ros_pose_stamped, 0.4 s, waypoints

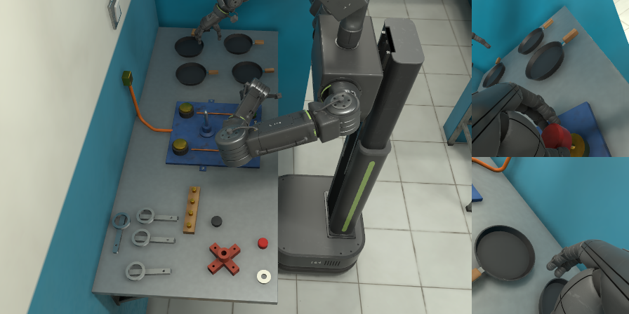R 502 -395 117, 0 0 -100, 97 26 0, 68, tips 13 -1 105, 20 80 105, 5 80 105, -8 34 55, -18 33 50. L 317 -98 54, 0 0 -100, -26 97 0, 24, tips 13 -21 104, 20 -57 105, 5 -59 105, -8 -36 47, -18 -35 43. Base. Camera 321 1041 1279, 3 -59 -81, -100 -5 0
right_pose: {position: {x: 0.5022, y: -0.3947, z: 0.1171}, orientation: {x: 0.610, y: 0.792, z: 0.002, w: 0.001}}
right_gripper: {position: 0.0678}
right_thumb: {thumb_x: 0.0128, thumb_y: -0.0008, thumb_z: 0.1045}
right_index: {index_x: 0.0197, index_y: 0.0796, index_z: 0.1054}
right_middle: {middle_x: 0.0051, middle_y: 0.0796, middle_z: 0.1052}
right_ring: {ring_x: -0.0082, ring_y: 0.0338, ring_z: 0.0553}
right_little: {little_x: -0.0177, little_y: 0.0328, little_z: 0.0504}
left_pose: {position: {x: 0.3168, y: -0.0976, z: 0.0540}, orientation: {x: 0.131, y: -0.991, z: 0.000, w: 0.002}}
left_gripper: {position: 0.0239}
left_thumb: {thumb_x: 0.0133, thumb_y: -0.0211, thumb_z: 0.1041}
left_index: {index_x: 0.0197, index_y: -0.0566, index_z: 0.1051}
left_middle: {middle_x: 0.0046, middle_y: -0.0585, middle_z: 0.1048}
left_ring: {ring_x: -0.0082, ring_y: -0.0362, ring_z: 0.0471}
left_little: {little_x: -0.0181, little_y: -0.0347, little_z: 0.0427}
base: {forward: 0.0000, left: 0.0000, turn_left: 0.000}

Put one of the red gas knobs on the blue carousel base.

right_pose: {position: {x: 0.5022, y: -0.3945, z: 0.1170}, orientation: {x: 0.610, y: 0.792, z: 0.002, w: 0.001}}
right_gripper: {position: 0.0677}
right_thumb: {thumb_x: 0.0129, thumb_y: -0.0011, thumb_z: 0.1045}
right_index: {index_x: 0.0197, index_y: 0.0797, index_z: 0.1053}
right_middle: {middle_x: 0.0052, middle_y: 0.0793, middle_z: 0.1052}
right_ring: {ring_x: -0.0082, ring_y: 0.0338, ring_z: 0.0551}
right_little: {little_x: -0.0175, little_y: 0.0328, little_z: 0.0506}
left_pose: {position: {x: 0.3134, y: -0.0962, z: 0.0345}, orientation: {x: 0.131, y: -0.991, z: 0.001, w: 0.004}}
left_gripper: {position: 0.0088}
left_thumb: {thumb_x: 0.0144, thumb_y: -0.0385, thumb_z: 0.0991}
left_index: {index_x: 0.0187, index_y: -0.0485, index_z: 0.1031}
left_middle: {middle_x: 0.0046, middle_y: -0.0494, middle_z: 0.1018}
left_ring: {ring_x: -0.0084, ring_y: -0.0358, ring_z: 0.0466}
left_little: {little_x: -0.0176, little_y: -0.0343, little_z: 0.0430}
